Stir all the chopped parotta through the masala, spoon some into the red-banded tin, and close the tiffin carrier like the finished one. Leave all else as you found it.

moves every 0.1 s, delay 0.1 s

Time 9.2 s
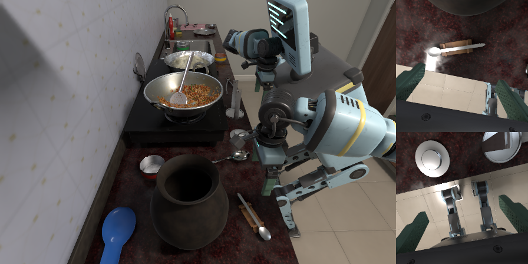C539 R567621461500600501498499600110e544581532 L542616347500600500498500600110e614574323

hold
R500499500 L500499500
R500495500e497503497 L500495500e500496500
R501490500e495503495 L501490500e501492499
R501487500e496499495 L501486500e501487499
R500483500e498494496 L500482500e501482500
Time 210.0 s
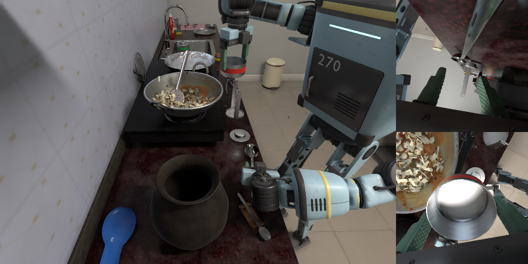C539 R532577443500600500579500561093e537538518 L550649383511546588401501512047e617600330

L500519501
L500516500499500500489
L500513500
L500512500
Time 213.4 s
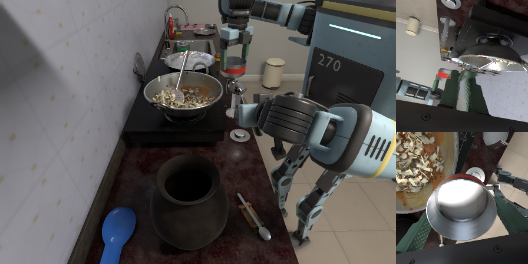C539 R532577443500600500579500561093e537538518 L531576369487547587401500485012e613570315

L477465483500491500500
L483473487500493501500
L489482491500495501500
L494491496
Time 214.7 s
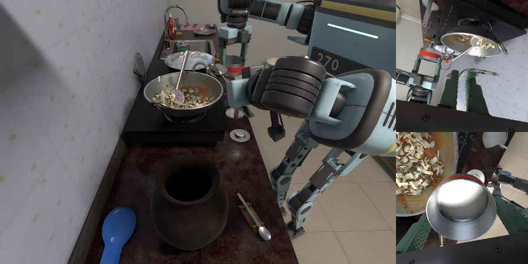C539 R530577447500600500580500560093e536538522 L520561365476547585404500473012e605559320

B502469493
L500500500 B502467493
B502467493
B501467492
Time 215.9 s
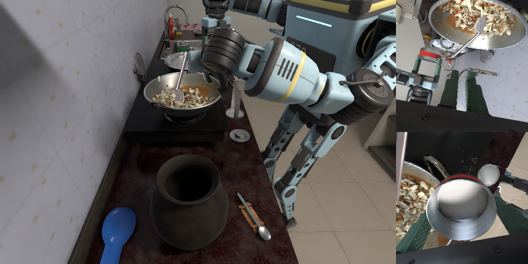C539 R517577484500600500583500556093e527538558 L502561404481547586403500478012e586560352

hold
hold
hold
hold
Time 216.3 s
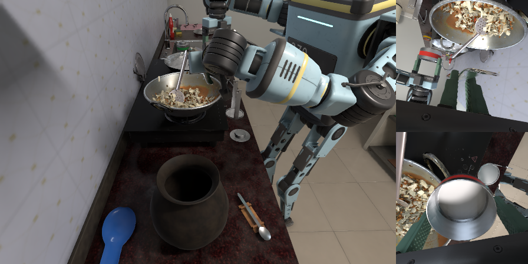C539 R517577483500600500583500556093e527538558 L502561402480547586403500478012e586560352

hold
hold
hold
hold
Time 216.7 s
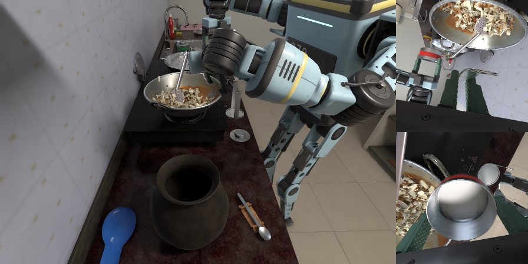C539 R517577483500600500583500556093e527538558 L502561402480547586403500478012e586560352

hold
hold
hold
hold
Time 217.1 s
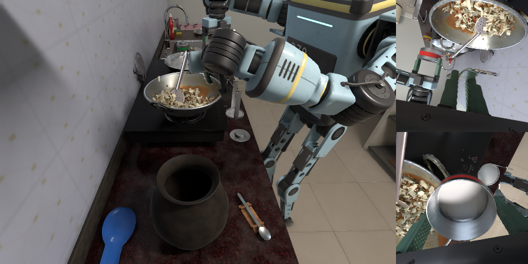C539 R517577483500600500583500556093e527538558 L502561403480547586403500478012e586560352

hold
hold
hold
hold
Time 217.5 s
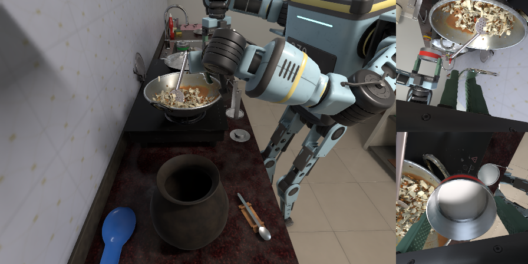C539 R517577483500600500583500556093e527538558 L502561403480547586403500478012e586560352

hold
hold
hold
hold
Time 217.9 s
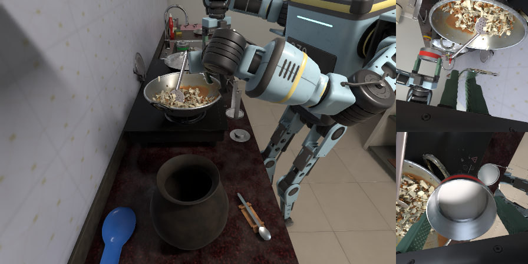C539 R517577483500600500583500556093e527538558 L502561403480547586403500478012e586560352

hold
hold
hold
hold
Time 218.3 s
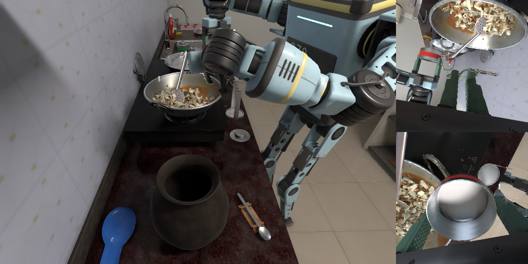C539 R517577483500600500583500556093e527538558 L502561403480547586403500478012e586560352

hold
hold
hold
hold
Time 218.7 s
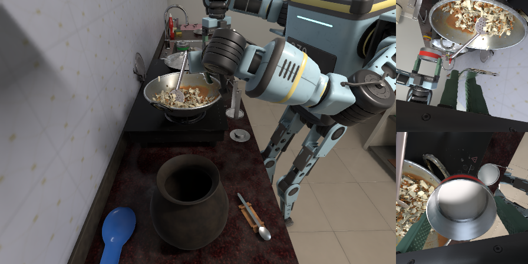C539 R517577483500600500583500556093e527538558 L502561403480547586403500478012e586560352

R493500497500501500500 L500499500497500499500
R483500493500502500500 L500499499494500499500
R471500488500503500500 L499498499489500498500
R462501484500504500500 L498498500485500497500
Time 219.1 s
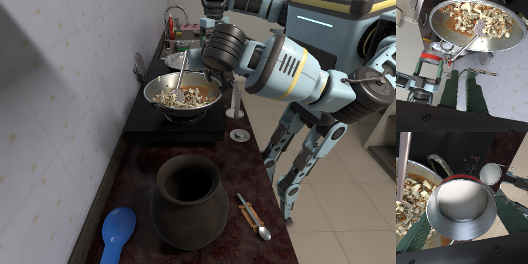C539 R514577482500600500584500555093e526538556 L502561402481551584403500478012e585558352

R458501481500505500500 L498497500483501497500
R455501481500505501500 L499498499482501497500
R454500480500505501500 L499497499481500496500
R454500480499505501500 L499496499481500496500
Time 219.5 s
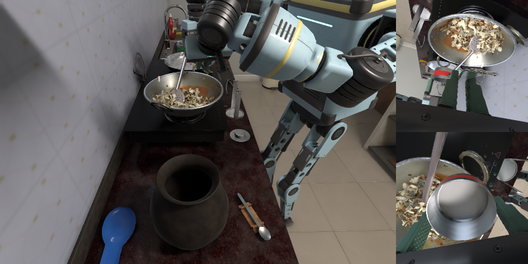C539 R496577474501600500587499549093e523538544 L502560402485571568402500479012e581548356

R455501481499505501500 L499496499482501497500
R458501482500504501500 L499496498483501497500
R462506483500504501500 L499495498482500496500
R467512486500504501500 L498495498481500496500
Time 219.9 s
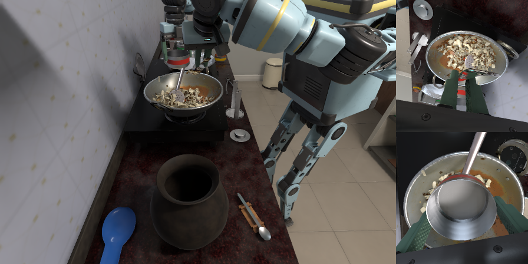C539 R476578466501600500590499543093e521537526 L501559402490588546402500480012e577538363

R479517492 L498495499480501497500
R492517497 L499495499481501497500
R499511500 L500503499484500497500
L500515499488500498500
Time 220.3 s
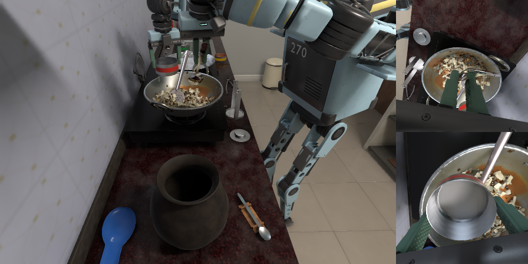C539 R467584461500600500592500539093e522540514 L500557401496598518402500480012e573529374

R500500499 L500521498493501499500
L500519499
L500512499500500500500
hold
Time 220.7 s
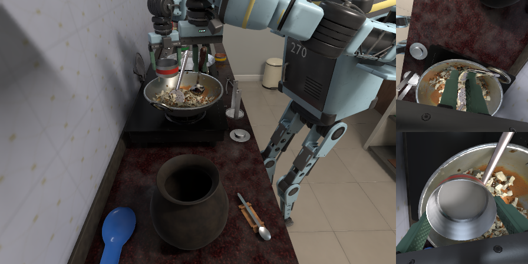C539 R467585461500600500592500539093e522540515 L500564401499600506402500481012e572531376

L500500501
hold
hold
hold
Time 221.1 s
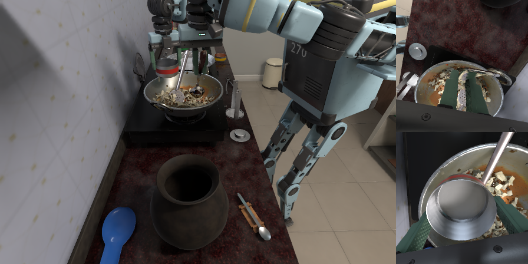C539 R467585462500600500592500539093e522540515 L500565401499600506402500481012e572531375

hold
hold
hold
hold
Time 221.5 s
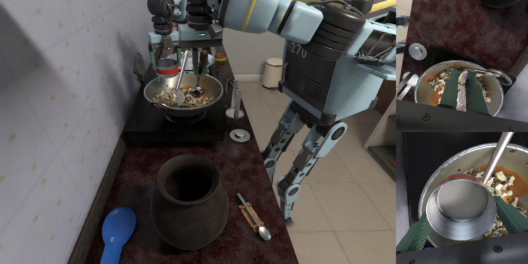C539 R467585462500600500592500539093e522540515 L500565401499600506402500481012e572531375

hold
L500508502
L500516503
L500522504
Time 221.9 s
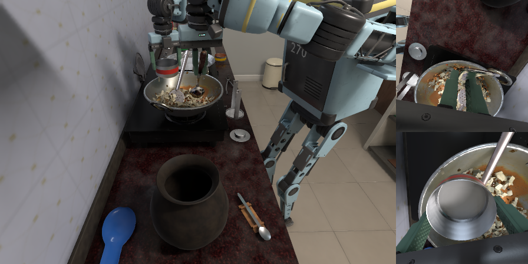C539 R467585462500600500592500539093e522540515 L500567401498600506402500481012e572532375

L499523506
L498524509502500500500
L498526514504500500500
L498525517505500501500
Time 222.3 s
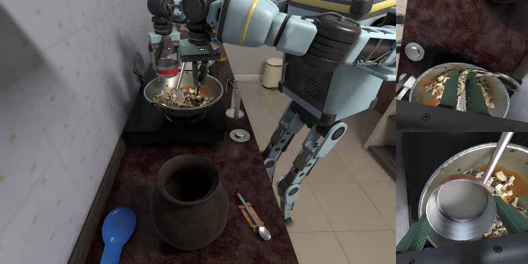C539 R467585461500600500592500539093e522540515 L500577404499600507402500481012e571538374

L497523520506500501500
L496519524507500501500
L495514529508500501500
L494510532508500502500
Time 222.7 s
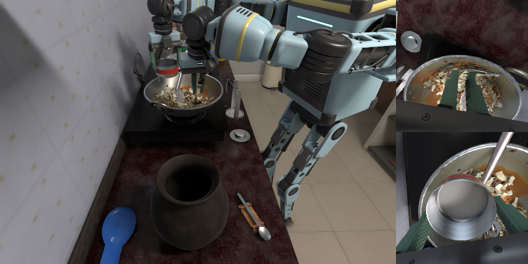C539 R467585461500600500592500539093e522540515 L498587412497599516402500481013e570544375

L494510532509500502500
L495510531511500502500
L495510528513500502500
L496512522516500503500
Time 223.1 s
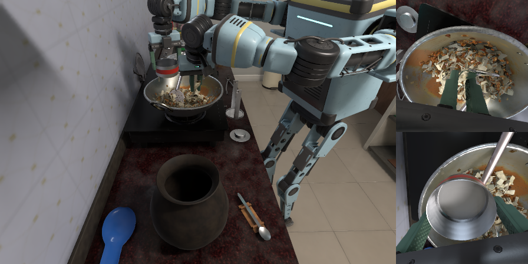C539 R467585462500600500592500539093e522540515 L496592426495596529402500480013e568550379

L497514515518500504500
L498515509518500504500
L499514506518500503500
L500513506518500503500
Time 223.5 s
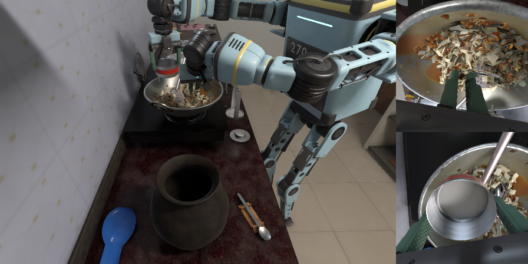C539 R467585461500600500592500539093e522540515 L494598433490585552402500481013e570560376

L500511506518500503500
L500503503518500503500
L500494497517500503500
L502487486512498503500
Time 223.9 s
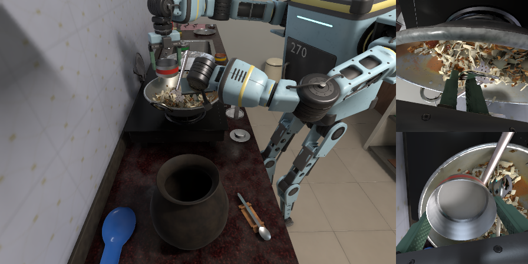C539 R467585462500600500592500539093e522540515 L494602435486567573402501481013e574571372

L505484475508496502500
L506482471505496501500
L505483470504496500500
L501480471504495501500
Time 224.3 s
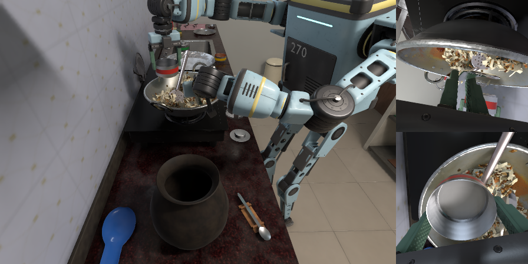C539 R467585461500600500592500539093e522540515 L496595426480556580403500476012e580574364

L497476472506494502500
L491470473508493502500
L487468475509493503500
L488473481508494503500
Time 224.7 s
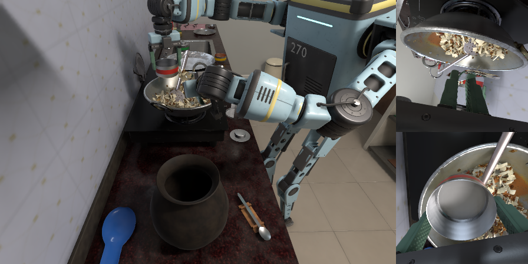C539 R467585461500600500592500539093e522540515 L494585413472548583405500467012e585573357

L491482488506495502500
L495490494
hold
hold
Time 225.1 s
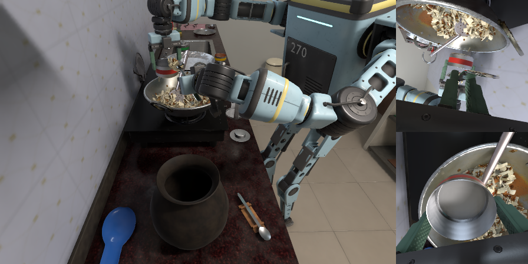C539 R467585462500600500592500539093e522540515 L490576407464540584408500461012e585571356

hold
hold
hold
hold
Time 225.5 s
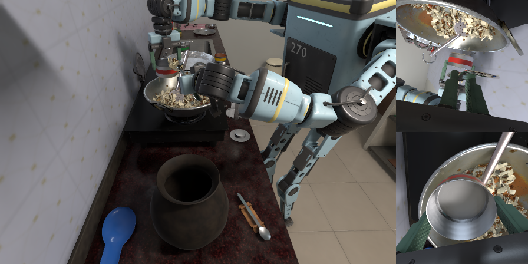C539 R467585461500600500592500539093e522540515 L490576407464540584408500461012e585571356

L500500501
L496499508500500500500
L492498517499500499500
L489497524498500499500
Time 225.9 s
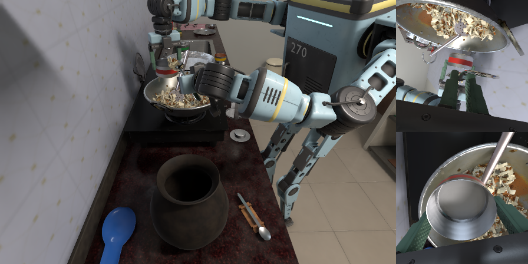C539 R467585461500600500592500539093e522540515 L490576408464540584408500461012e584571357

L487496527497500499500
L488497523
L491497518499499500500
L496499509499499500500
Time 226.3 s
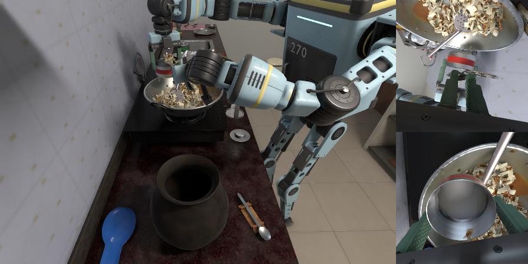C539 R467585462500600500592500539093e522540515 L484574419465544583408500461012e578567364

L499499503
hold
hold
hold
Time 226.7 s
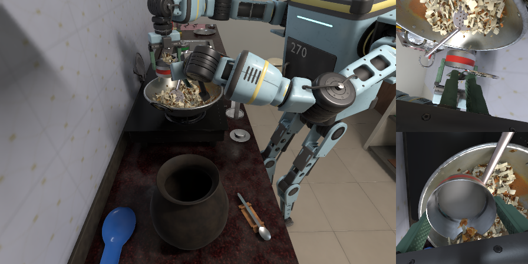C539 R467585461500600500592500539093e522540515 L483574422465545582408500460013e577567365

hold
hold
L501500499
hold
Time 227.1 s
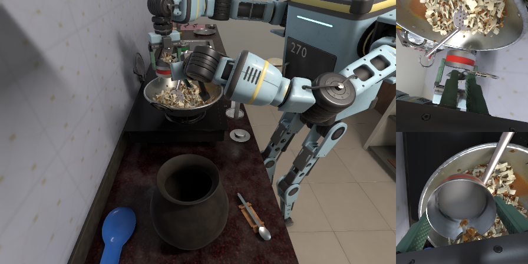C539 R467585462500600500592500539093e522540515 L483574422465545582408500460013e577567365

hold
L500499500
hold
hold
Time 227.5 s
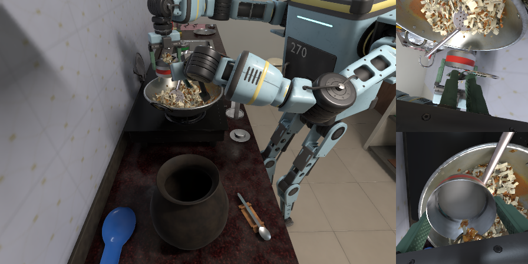C539 R467585462500600500592500539093e522540515 L483574421465545582408500460013e577567365

hold
hold
hold
hold
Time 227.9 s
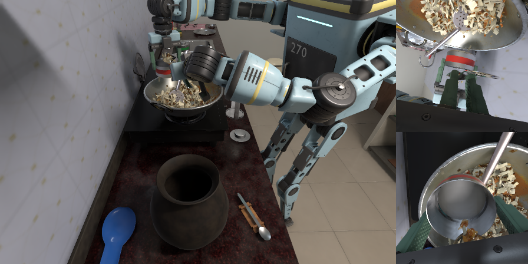C539 R467585462500600500592500539093e522540515 L483574421465545582408500460013e577567365

hold
hold
hold
hold
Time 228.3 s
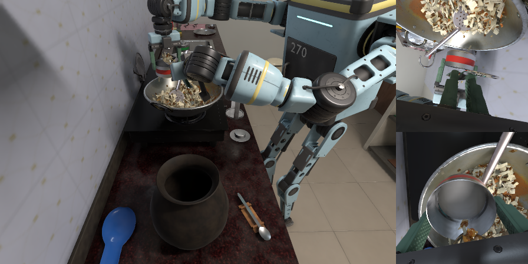C539 R467585462500600500592500539093e522540515 L483574421465545582408500460013e577567365

hold
hold
hold
hold
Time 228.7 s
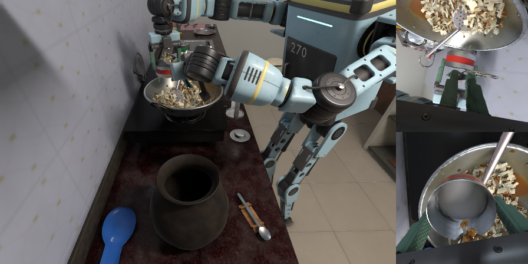C539 R467585462500600500592500539093e522540515 L483574421465545582408500460013e577567365

hold
hold
L499499500499501502500
L498497501496501505500
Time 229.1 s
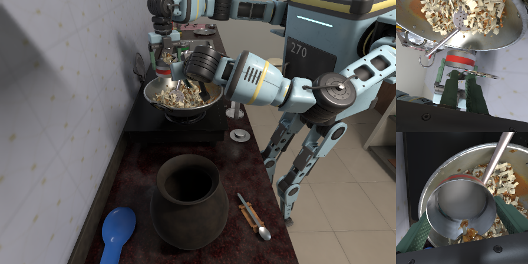C539 R467585461500600500592500539093e522540515 L483574421465545582408500460013e577567365

L496495502493501509500
L495494501491501512500
L494493501490501514500
L493491502489502516500
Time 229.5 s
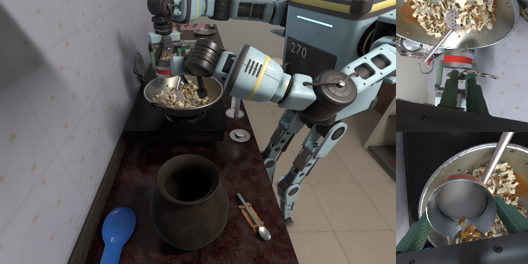C539 R467585462500600500592500539093e522540515 L482573422460549578408485463012e577565365

L493491503488502516500
L493491503488502516500
L493491502488502517500
L494491501488502517500
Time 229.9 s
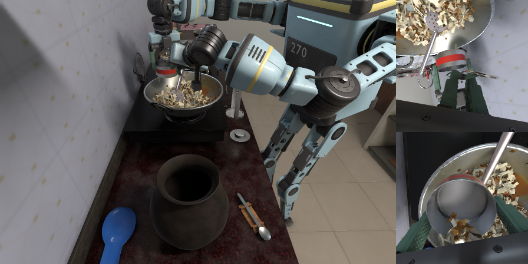C539 R467585462500600500592500539093e522540515 L479569423450552570414457471012e577562364

L496493501488503516500
L496493502488505516500
L497494502488505515500
L497494503488505515500
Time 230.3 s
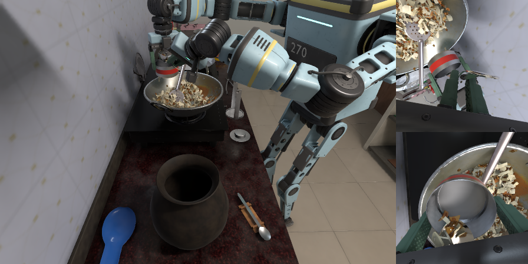C539 R467585461500600500592500539093e522540515 L476566423441551562427433486012e577560363

L497493502488506516500
L497492502488506516500
L498494502489505516500
L498495502489505516500
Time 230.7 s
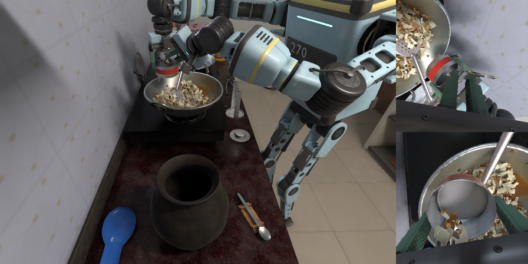C539 R467585461500600500592500539093e522540515 L475563424434548558445417506012e578560362

L499496501491506516500
L499496501492507517500
L499498501492507518500
L499498501492507518500
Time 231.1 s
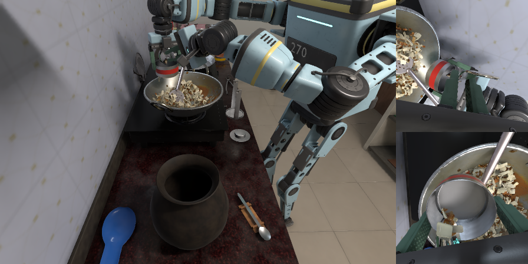C539 R467585462500600500592500539093e522540515 L474561425428540557468408524012e579562361

L500497501492508517500
L500498501492508517500
L500498500493506516500
L500499500494505513500
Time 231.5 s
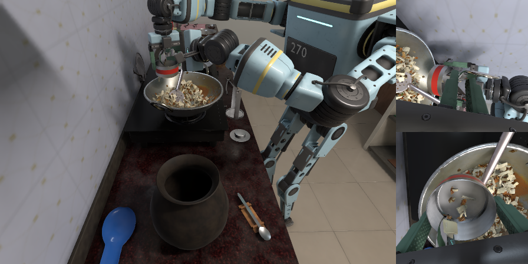C539 R467585462500600500592500539093e522540515 L474560425426528561497408538012e581566360

L500498500496504510500
L500499501498503506500
L501500501499502503500
hold
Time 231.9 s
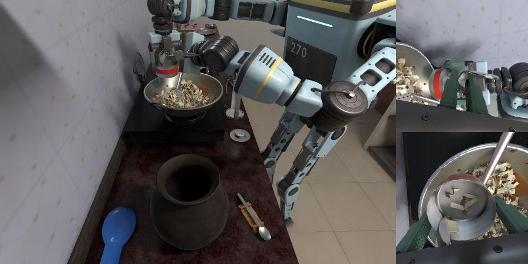C539 R467585461500600500592500539093e522540515 L474560426426521564513411544012e581570360

hold
hold
hold
hold
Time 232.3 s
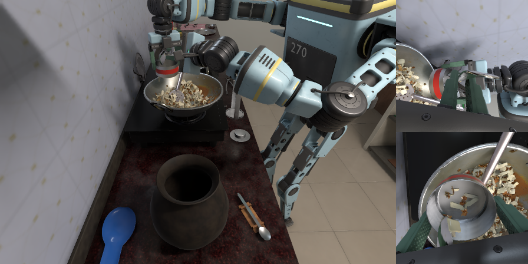C539 R467585462500600500592500539093e522540515 L474560426426521564514412545012e582570360

hold
hold
hold
hold
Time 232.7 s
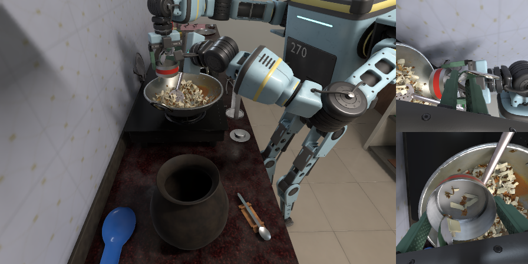C539 R467585462500600500592500539093e522540515 L474560426426521564514412545012e582570360

hold
hold
hold
L500500499502499498500
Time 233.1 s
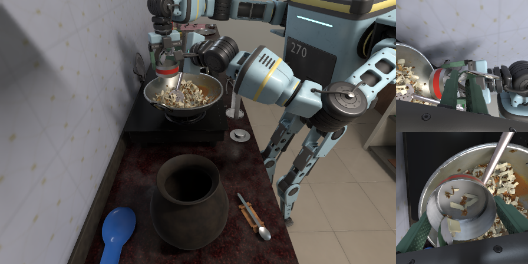C539 R467585462500600500592500539093e522540515 L474560426426521564514412545012e582570360

L500500498504497494500
L501501498506496490500
L503501497508495487500
L503502496511493483500e501488495
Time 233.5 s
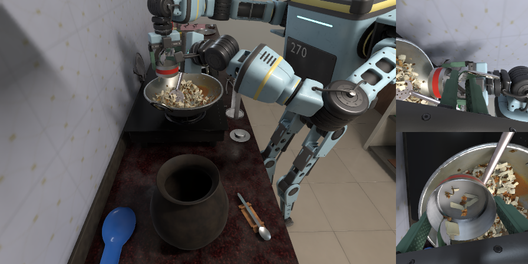C539 R467585461500600500592500539093e522540515 L474560425426524563505408540012e582568359

L503502495514491479500
L505502494515491477500
L507504492515491476500
L509505489515492475500
